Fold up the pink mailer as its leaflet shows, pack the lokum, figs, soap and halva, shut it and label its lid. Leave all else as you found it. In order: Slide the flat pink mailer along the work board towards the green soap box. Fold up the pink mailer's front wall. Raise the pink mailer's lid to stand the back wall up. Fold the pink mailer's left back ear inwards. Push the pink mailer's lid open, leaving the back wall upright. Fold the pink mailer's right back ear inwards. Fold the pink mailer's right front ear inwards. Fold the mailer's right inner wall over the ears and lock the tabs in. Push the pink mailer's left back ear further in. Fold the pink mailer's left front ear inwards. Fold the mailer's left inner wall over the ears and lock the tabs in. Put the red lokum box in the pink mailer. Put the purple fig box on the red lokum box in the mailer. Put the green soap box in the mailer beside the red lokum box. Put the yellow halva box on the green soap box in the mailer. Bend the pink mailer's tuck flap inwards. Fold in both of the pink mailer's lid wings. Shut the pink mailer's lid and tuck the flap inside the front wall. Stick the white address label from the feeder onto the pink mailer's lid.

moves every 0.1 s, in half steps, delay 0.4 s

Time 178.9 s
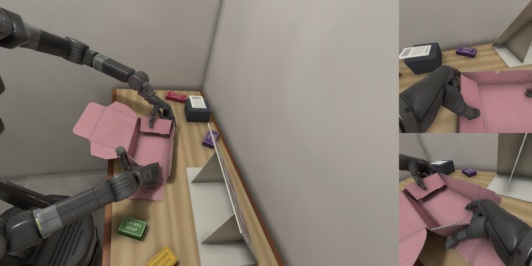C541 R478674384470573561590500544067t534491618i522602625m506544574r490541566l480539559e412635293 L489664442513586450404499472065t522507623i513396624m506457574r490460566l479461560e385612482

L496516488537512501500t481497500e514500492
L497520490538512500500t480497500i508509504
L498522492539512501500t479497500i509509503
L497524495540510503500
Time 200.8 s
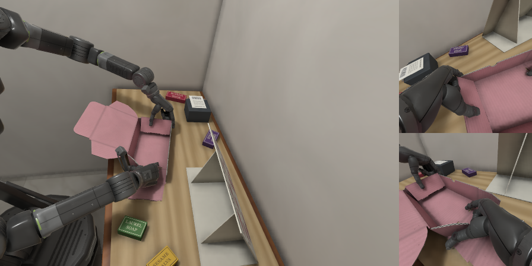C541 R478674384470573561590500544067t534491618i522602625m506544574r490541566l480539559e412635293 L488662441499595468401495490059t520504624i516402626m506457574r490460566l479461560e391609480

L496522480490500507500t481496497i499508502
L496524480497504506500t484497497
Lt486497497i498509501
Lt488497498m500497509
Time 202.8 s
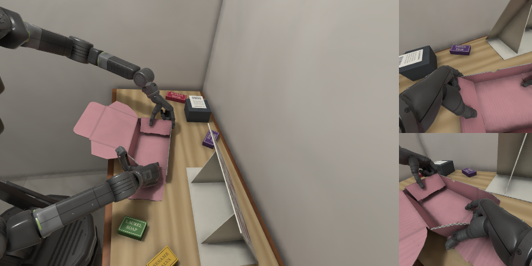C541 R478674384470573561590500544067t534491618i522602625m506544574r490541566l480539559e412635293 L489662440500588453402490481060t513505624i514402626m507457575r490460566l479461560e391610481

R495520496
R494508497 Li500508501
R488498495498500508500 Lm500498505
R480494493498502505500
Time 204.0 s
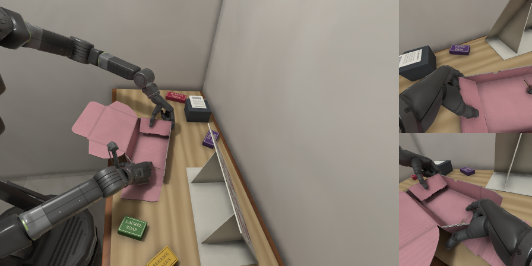C541 R471673387476573565595502533068t533489618i518600626m506544574r490541566l479539560e405639290 L489662439499588453402489482060t516506624i516406627m506456574r490460566l479461560e391610480

R504528516500502504500 Li497501500
R501532515499502512500 Lt498499500i497502500m500500504
R499530514499504519500
R499528514501506527500 Lm501501504
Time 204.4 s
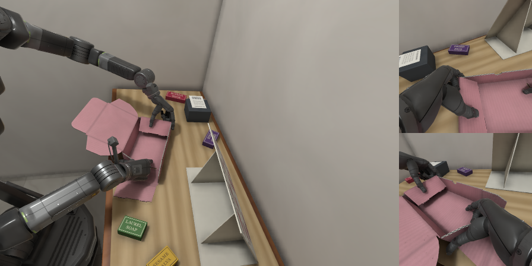C541 R472673389478572566596503529074t530483616i519600626m506545574r490541566l479539560e405640294 L489662439499588453402489482060t516506624i516405627m506456574r490460566l479461560e391610480

R499526514503506530500
hold
Li497502500m500502504
Lm500502504
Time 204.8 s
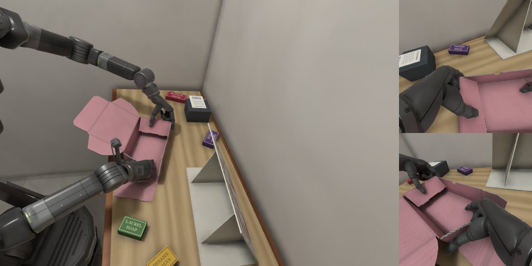C541 R473673389473569568595509528074t528483617i522600626m506545575r490541566l479539559e406639295 L489662439499588453402489482060t516505624i516404626m506455575r490460566l479461560e391610480

Lm500502503
Lm500502503
L493520490t498499500i498503500
hold
Lm499502503
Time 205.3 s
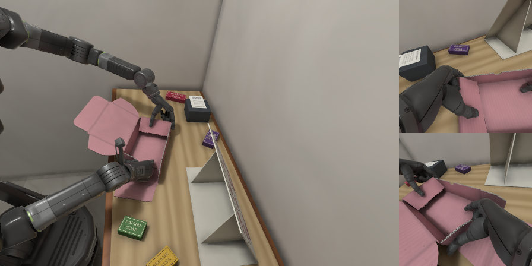C541 R473673389473568568596511527073t527484617i522598626m506545575r490540566l479539559e407639296 L489662439498588453402489482060t516505624i514404626m507456575r490460566l479461560e391610480

hold
Lt499499500m499503502
Li500503501
hold
Li500504501
Li500505501
Lt499499500
hold
Lm501501502
hold
Lt500499500
hold
L494520489501498497500m500501502
L498522488501496488500
L498524488507498483500
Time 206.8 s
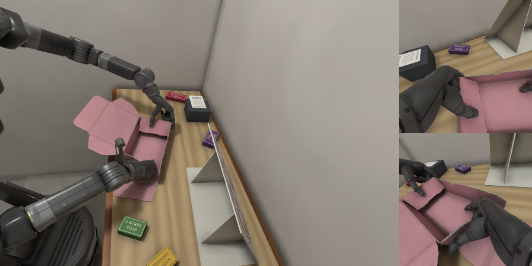C541 R473673389473568568596511527073t527484617i522598626m506545575r490540566l479539559e407639295 L489662439498588453402489482059t516505624i516404626m507457574r490460566l479461560e391610480

L494526489517502484500i499503500m500500503
L493526490525504487500i499502500
L493528490527504492500m499500504
L493528492530502497500
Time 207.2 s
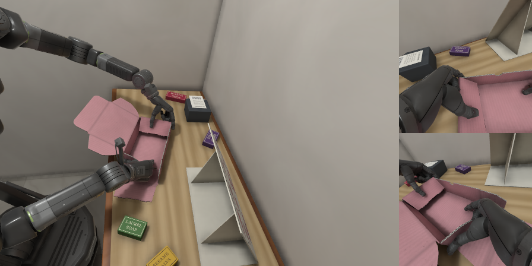C541 R473673389473568568596511527073t527484617i522598626m506545575r490540566l479539559e407639295 L489663439506589455402497480058t517505624i515406627m507458572r490460566l479461560e389611481

L494530494532502501500i500501500m499501505
L495528496532502501500m500501505
L496528497530502500500
L496528497522502502500
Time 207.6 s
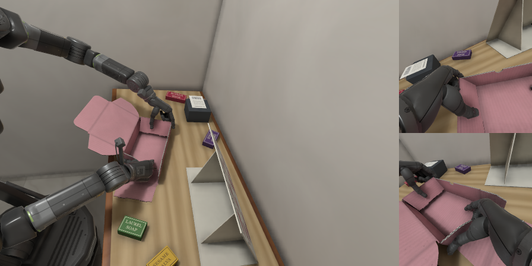C541 R473673389472568568596511527072t527485617i522598626m506545575r490540566l480539559e407639296 L489664440512595472402508483058t517504624i515407626m506456572r490460566l479461560e388612480

L496526497510502501500m500501506
Li501501500
L495526496501500502500
Lm500501506
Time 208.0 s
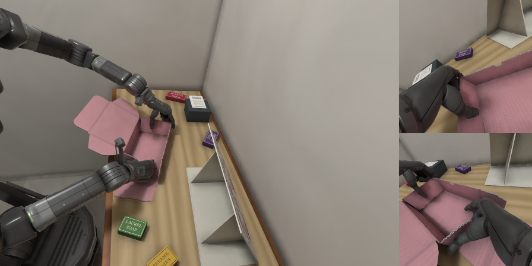C541 R473673389472568568595511527072t527485617i523599626m506545575r490540566l480539559e407639296 L489664441513599492402512487057t517504624i515407626m506457572r490460566l479461560e390613479

hold
Li500501501
Lm500501506
hold
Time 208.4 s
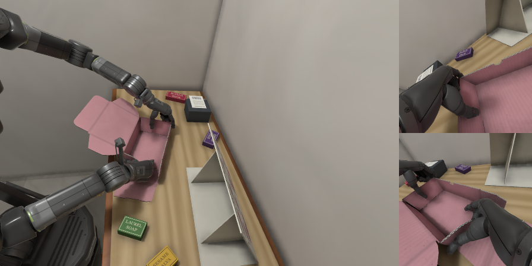C541 R473673389472568568596511527072t527485617i523599626m506545575r490540566l480539559e407639296 L489664441514599493402513487057t517504624i516408626m506457573r490460566l479461560e390613478

Lt499500500
Lm500501506
Li500502500
Li500501500
Lm500500506
Li500499500
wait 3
Lm500499506
Li499500499
hold
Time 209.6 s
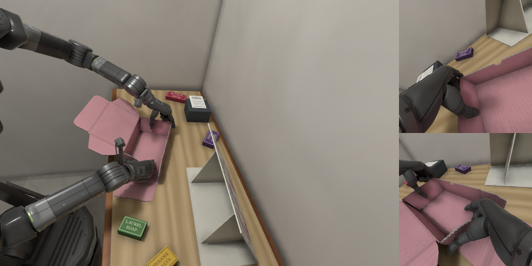C541 R473673389472568568596511527072t527485617i523599626m506545575r490540566l480539559e407639296 L489664441514599493402513487058t517505624i516405627m506457573r490460566l479461560e390613478

Li499499499
Li500494499
Li500493499
Li501494499
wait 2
Li500499500
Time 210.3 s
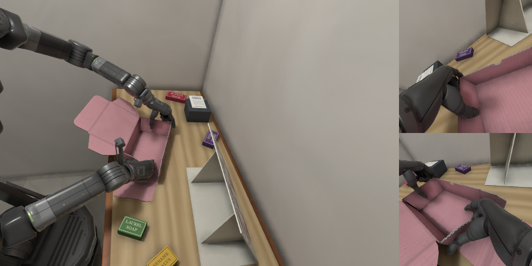C541 R473673389472568568595511527072t527485617i523599626m506545575r490540566l480539559e407639296 L489664441514599493402513487059t517504624i515402625m507457574r490460566l479461560e390613478

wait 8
Lm499500506
hold
hold
Lt498500500
hold
hold
hold
hold
hold
Lm501500506
L496526497504504500500t498499500i500501500
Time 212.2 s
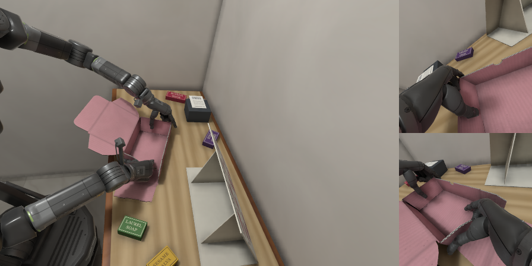C541 R473673389472568568595511527072t527485617i523599626m506545575r490540566l480539559e407639296 L489664441514599493402513487062t517504624i515397625m506457574r490460566l479461560e390613478

L496524500519510492500t498503499i500497499
L495522503531516486500
L497520506534518484500
L498520505529516487500
L498520505516510491500t498501500
Lm499501503
hold
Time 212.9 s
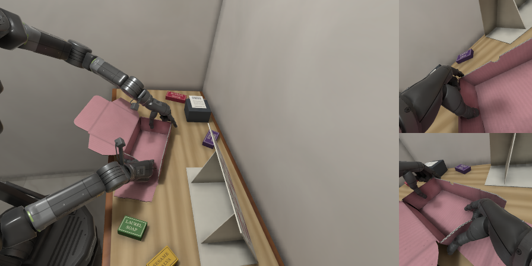C541 R473673389472568568595511527072t527485617i523599626m506545575r490540566l480539559e407639296 L489664442522597506403522497065t517506623i515394624m507457575r490460566l479461560e388614479

Lt494500500
Lt493500500m500501502
Lm500501501
Lt492499500
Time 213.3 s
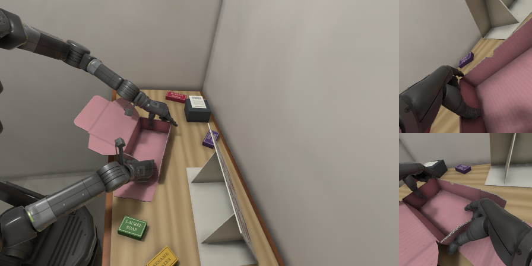C541 R473673389472567568595511527072t527485617i523599626m506545575r490540566l480539559e407639296 L489664442528595514404528504066t521507623i515394624m506457577r490460566l479461560e387615479

Lm500501500
Lt491499499
Lm500501500
Lt490499499m500501499
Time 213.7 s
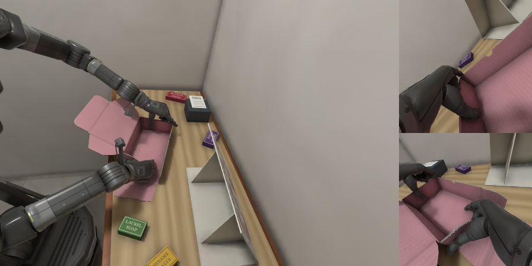C541 R473673389472567568595511527072t527485617i523599626m506545575r490540566l480539559e407639296 L489664442528595514404528504066t520507623i515394624m506457577r490460566l479461560e387615479

Lt489499500
Lm500502499
Lt488499500
Lt488499499m500502499
Lt487499499
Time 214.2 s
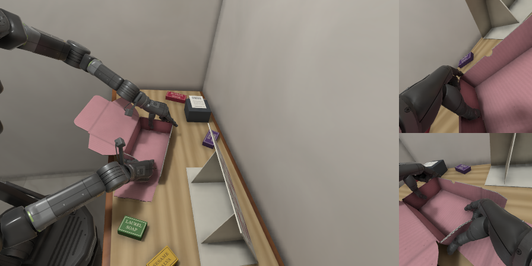C541 R473673389472567568595511527072t527485617i523599626m506545575r490540566l480539559e407639296 L489664442528595514404528504067t520507623i515394624m506456575r490460566l479461560e387615479

hold
Lt486498499m501501500
hold
Lt485498499
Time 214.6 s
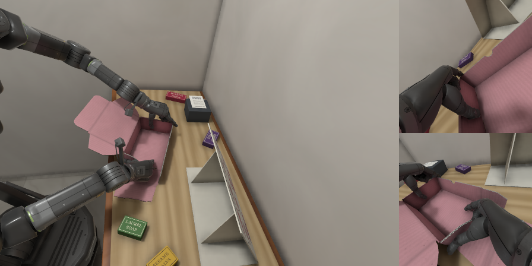C541 R473673389472567568595511527072t527485617i523599626m506545575r490540566l480539559e407639296 L489664442528595513404527504067t519507623i515394624m506457574r490460566l479461560e387615479

L500520509
L502524508504502503500t484498499i500501500
L502530508503502505500m500501501
L502534508t483497498m500501502
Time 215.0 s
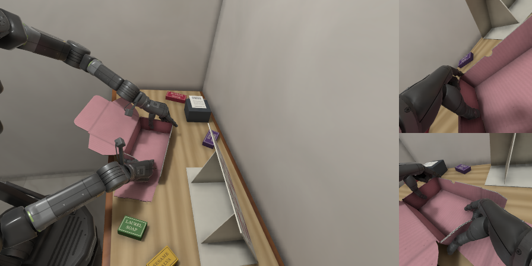C541 R473673389472567568595511527072t527485617i523599626m506545575r490540566l480539559e407639296 L489664442528595513404527504066t519507623i515394624m507457573r490460566l479461560e387615479

L500538509500502504500t483497499
L500542509m499501504
L500544509503504505500t483496499
R494530514500500516500 Lt483496498
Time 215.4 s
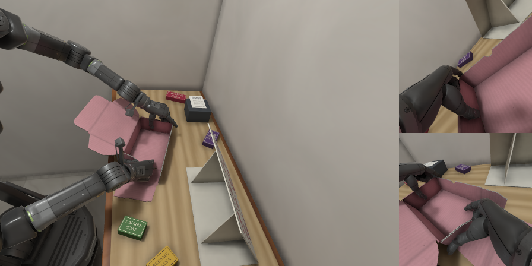C541 R473673389472567568595511528072t527485617i523599626m506546575r490540566l480539559e407638296 L490665442526596513403526503067t518508623i515395624m507457570r490460566l479461560e388615478

Lt482495498
hold
Lt480495498m501500508
Lt481495498
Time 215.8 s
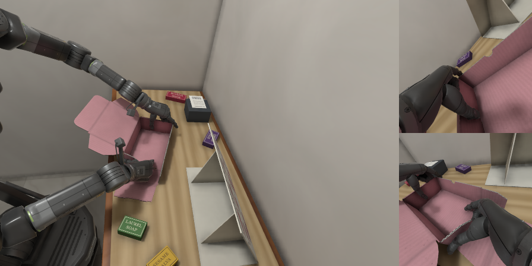C541 R473673389472567568595512528072t527485617i523599626m506546575r490540566l480539559e407638296 L490665442524596512403524503068t518509623i515395624m506457568r490460566l479461560e389615478

Lt480495498m501500509
Lt479496497m500500510
Lt483497498m500500511
Lt482497498m500500512
Lt486498498m500500513
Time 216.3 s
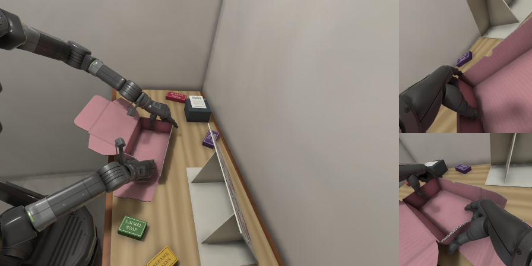C541 R473673389472567568595512528072t527485617i523599626m506546575r490540566l480539559e407638296 L490666442525596511403524503067t518508623i515395624m506457568r490460566l479461560e389615478

L498540508t485498498m500499514
Lt486498498m499499515
Lt489499499m499499516
Lm499498516
Lt490499499m500498517
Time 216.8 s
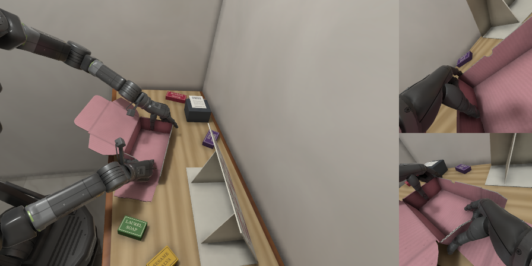C541 R473673389472567568595512528072t527485617i523599626m506546575r490540566l480539559e408638296 L490665442525596512403525503067t518508624i515395624m507457568r490460566l479461560e389615478

Lt492499499m500497517
Lt493499499
Lt494500499m499496517
hold
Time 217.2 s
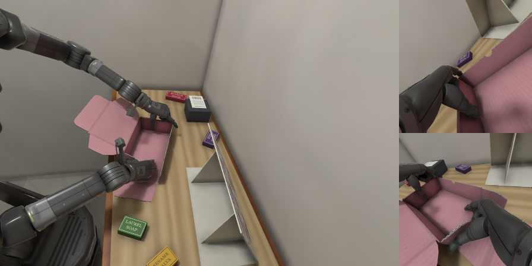C541 R473673389472567568595512528072t527486617i523599626m506546575r490540566l480539559e408638296 L490665442526596512403526504066t519508624i515395624m506459570r490460566l479461560e389615478

Lm499495517
Lm499495518
Lm499494518
hold
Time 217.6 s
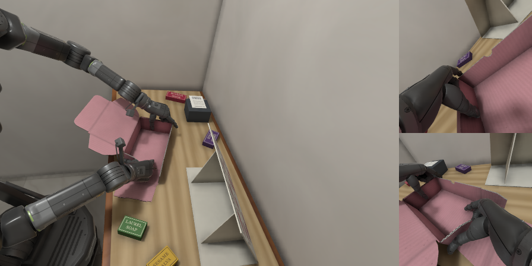C541 R473673389472567568595512528072t527486617i523599626m506546575r490540566l480539559e408638296 L490665442526596513403526504066t519508623i515395624m507459571r490460566l479461560e389615478

Lm498493518
hold
Lm499493519
Lm500493518
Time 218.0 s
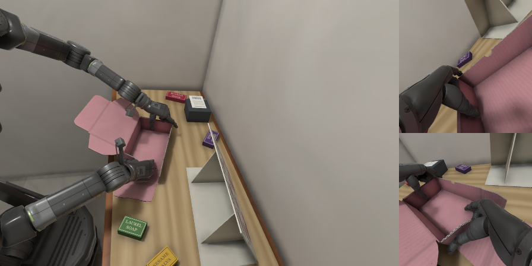C541 R473673389472567568595512528072t527486618i523599626m506546575r490540566l480539559e408638296 L490665442526596513403526504065t519507623i515395624m507459571r490460566l479461560e388615478

hold
Lm499493518
hold
hold
hold
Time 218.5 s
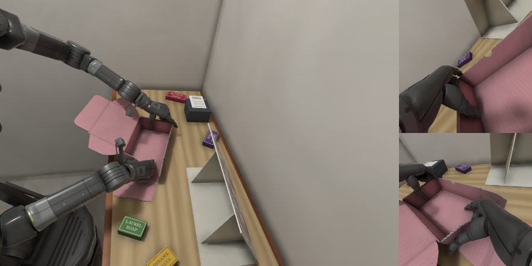C541 R473673389472567568595512528072t527486618i523599626m506546575r490540566l480539559e408638297 L490665442526596513404526504066t519507623i515395624m506458573r490460566l479461560e388615478

hold
Lm500493518
Lt495500499
Lt494500499
Lt495500499
Lt494500500
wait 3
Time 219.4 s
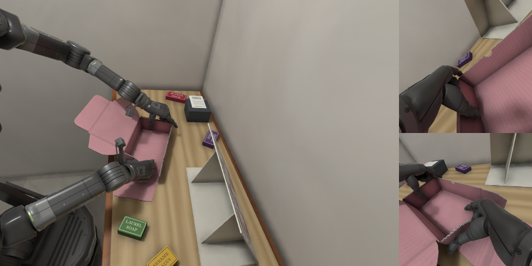C541 R473673389472567568595512528072t527486618i523599626m506546575r490541566l480539559e408638297 L490665442526596513404526504066t519507623i515395624m508457573r490460566l479461560e388615478

Lt496501499
R493528513t506507502i497501500m500499499 Lt495493502i499510502m498498508
R494520506499500512500t502502501i499500500 Lt496489501i500515501m498499503
R496512497500500509500t500499500i500501500m500499500l500500499 Lt497487498i500517496m499499502
R497504490501502506500t500499499i500502499m500499500l500500499 Lt496489495i500506498
R498494479499502503500t500498499i500503499l500500501 L493534508t496490490i500494501m500501507
R494482464494506497500i500503499l500500501 L490520503500502504500t496488484
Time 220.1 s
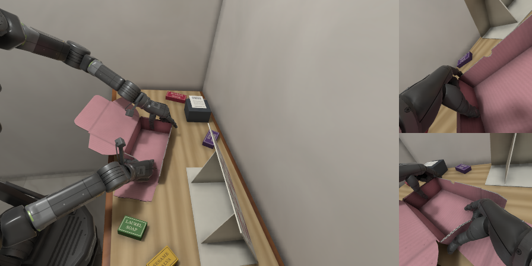C541 R473673389471568568595512528072t527486618i523599626m506546575r490541566l480539559e408638296 L490665442526596513403526505060t519505625i515403625m507456571r490460566l479461560e389615478

R493472458485506490500t499499502i498505498e494496455 L488502495498504505500t496491488
R490468465474496482500t497501504i497504499e507486462 L489478488497508504500t496495492
R489470476465484473500t492501504i495503499m500499499 L491456482494516501500t496497500i500510501m500500503
R490474494462474468500t494502503i495501499 L495430482488532502500t499489500i501525501m500500498r500500497l500499498
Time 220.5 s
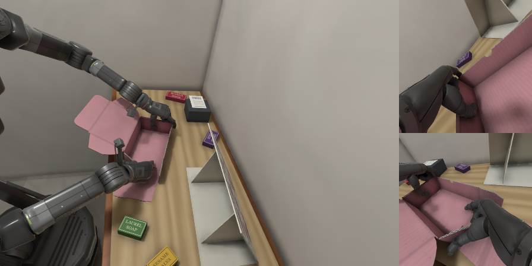C541 R472671385473569567596512526075t527484617i523602625m506545575r490541566l479539559e406639292 L491666442525596513403525505044t520489615i515404625m506456568r490460566l479461560e389615478

R489480508464470467500t493502502 L494422485484546504500t501481497i502537497m500500497l501500497
R491484512471472475500t496502502i498500500l500500501 L494440494488552507500t502481493i503534494m500500497r500500497l501500497
R493490508478478480500t496502501 L492466502493554508500t502486492i502522492m500500497r500500497l501499498
R496494505486486487500i499503499 L492486507497556511500t502491494i502508489m500500497r500500497l501500498
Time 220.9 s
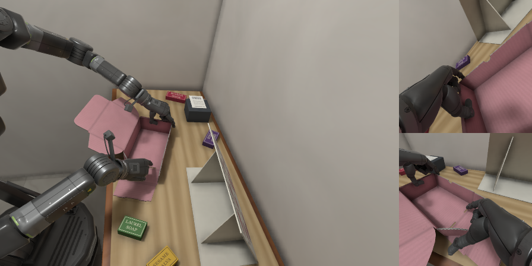C541 R471666380482586547594501533075t520485621i518606624m506544575r490541566l479539559e409636286 L489658439524597505404523516032t515482609i515413626m506456573r490460566l479461559e388609482

L493496508501558511500t501496498i500499491m500500497r500500497l500500498
R499498498499498498500 L491502509503560510500t501496501i501499488m500500497r500500497l500500498
L489504508503564510500t501484500i502504488m500500497l500500498
L487506509504566512500t500488502i501501493m500500497r500499497l500499498
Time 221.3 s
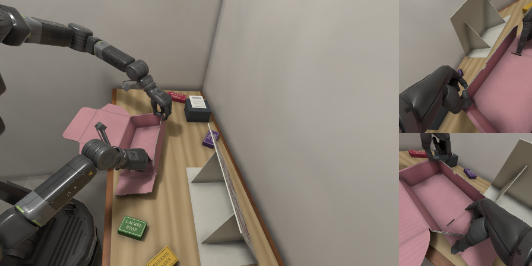C541 R470664381490595529587494548072t516488623i516605624m506544574r490541566l479539560e413632288 L487650439515598491418518554000t518460600i518446616m506456569r490460561l479460555e389597487

L489506508504568512500t499504504i498484499m500500497l500499498
L489508508506568511500t499509504i499496500m500499498
L489506508506568511500t498528502i498487500r500498499l500499499
L489506508507562512500t499517502i500504501m500500506r500501506l500501504
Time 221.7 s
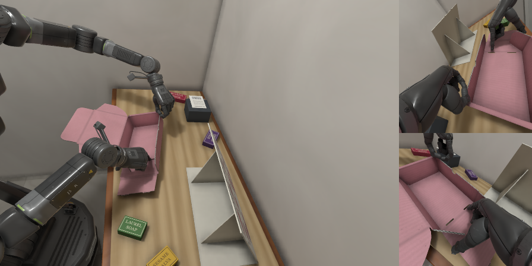C541 R470664381491595529587494549072t515488623i515605624m506544574r490541566l479539560e414632288 L485651441505599489444512582000t518453604i519442607m506456566r490460559l479460553e397599482

L489504506506550511500t500510500i499498501r500501506
R497498499 L493502504506532506500t500507499i499496500m500500506
Lt499509500i499489500m500500506r500500502l500500502
Lr500500502l500500502
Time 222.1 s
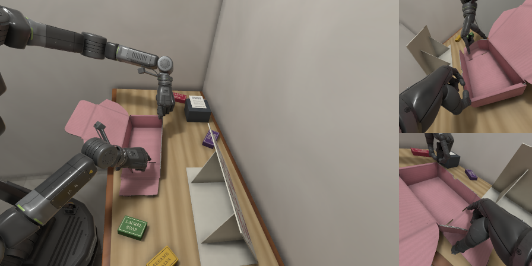C541 R470664381490595529587494549072t515488623i515605624m506544574r490541566l479539560e414632288 L483653443493599493486506599014t516473607i517431607m506456565r490459558l478459552e411599472

hold
Lt500501500r500500502l500500502
L498496496500500500500r500500502
Ll501501502
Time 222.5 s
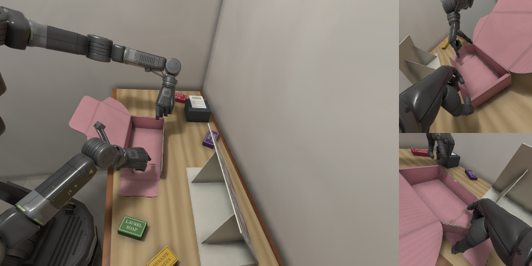C541 R470664381490595529587494549072t515488623i515605624m506544574r490541566l479539560e413632288 L482653444490599496500504600025t516481607i516425608m506456573r490460563l478460557e415598468

R500496500 L498494496499502498500
R499494503499500498500 L496488497498504496500
R497492504 L496488497
hold
hold
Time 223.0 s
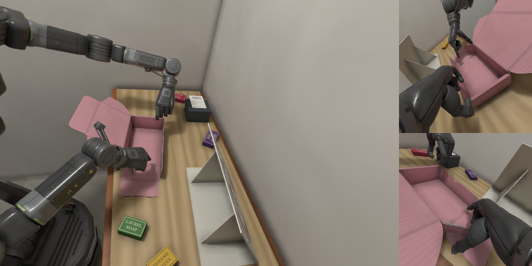C541 R470664381490595529587494549072t515488623i515605624m506544574r490541566l479539560e414632288 L482653444490599496500504600027t516482607i516424608m506456574r490460566l479461559e415598468

hold
hold
L497496499
L496496497
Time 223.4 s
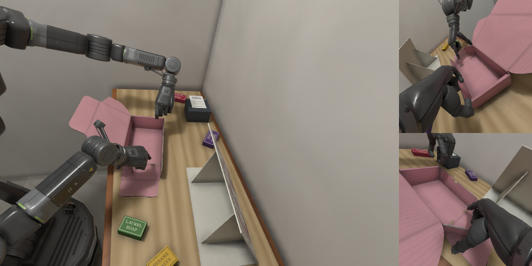C541 R470663382491595528587494549072t515488623i515605624m506544574r490541566l479539560e414632288 L482652444491599495502505600027t516482607i516424608m506456574r490460566l479461560e415598468

R495498496 L494494497
L493494495
R495498496
hold
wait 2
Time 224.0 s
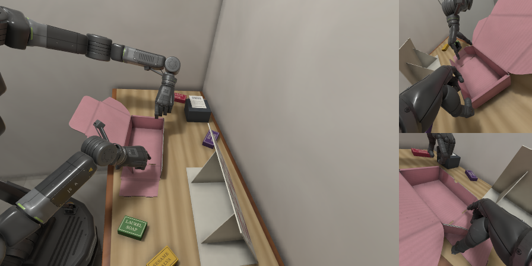C541 R470663382491595528587494549072t515488623i515605624m506544574r490541566l479539560e414632288 L481651443491599495502505600027t516482607i516424608m506456574r490460566l479461560e414598469

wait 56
L477506508500488496500t500498500i500502500
L454516516500478491500t501495500i500505500
L449534519500478491500
L461548512499482494500i501505500
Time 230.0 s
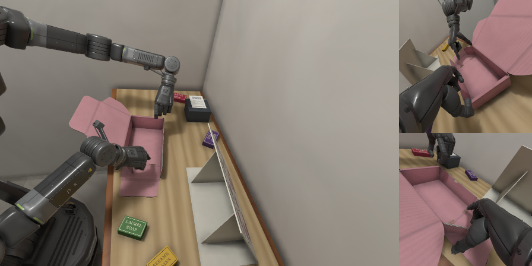C541 R470663382491595528587494549072t515488623i515605624m506544574r490541566l479539560e414632288 L481651443491599495501505600027t516482607i516424608m506456574r490460566l479461560e414598469

L481552503i501505500
L496544500i501505500
L501526497t499504500i500505500
Li500505500
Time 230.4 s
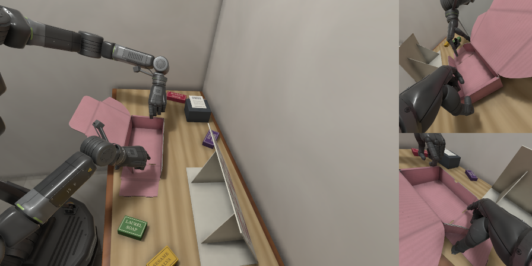C541 R469663382491595528587494549072t515488623i515605624m506544574r490541566l479539560e414632288 L473660447497600494487505599019t517477607i517430608m506456574r490460566l479461560e400601479

L496498500501500497500i500505500
Li501505500
Li501505500
Li501505500
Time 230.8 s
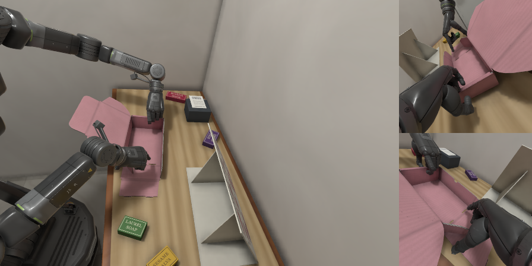C541 R470663381491595528587494549072t515488623i515605624m506544574r490541566l479539560e414632288 L473664447497600494487506599019t516480607i517435608m506456573r490460566l479461560e400604478

Li500505500
L499500498i500505500
L499506498t500498499i500501499
L499514498t501492498i502506496m500500499r500499498l500499498
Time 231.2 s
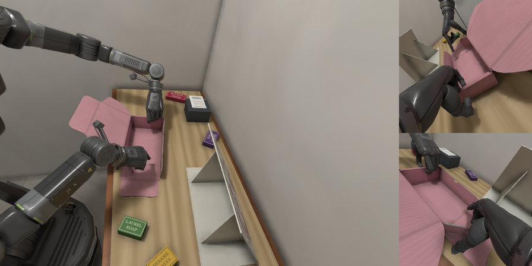C541 R469663382491595528587494549072t515488623i515605624m506544574r490541566l479539560e414632288 L473664447498600494487506599017t516481607i519441608m506456574r490460566l479461560e399604479

L498520501t502485496i503512492m500500497r500500497l500500497
L498524501t502482494i503515490m500500497l501500497
L497522504m500500497r500500497l501500497
L496518502t502485494i503515493m500499498r500500497
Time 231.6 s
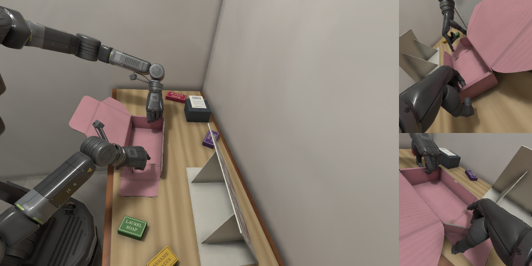C541 R469663381491595528587494549072t515488623i515605624m506544574r490541566l479539560e414632288 L473665446498600494487506599013t516478606i519444607m507456571r490460566l479461559e399604478

Ll500500498
Lm500499498r500500497l500500498
Li503517491m500499498l500500498
hold
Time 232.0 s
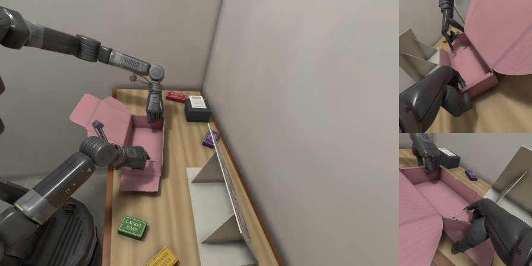C541 R469663381491595528587494549072t515488623i515605624m506544574r490541566l479539560e414632288 L473666447499600494487506599002t517469605i520447604m507456566r491460562l479461556e399605478

Li504518489r499499497l500499498
hold
hold
hold
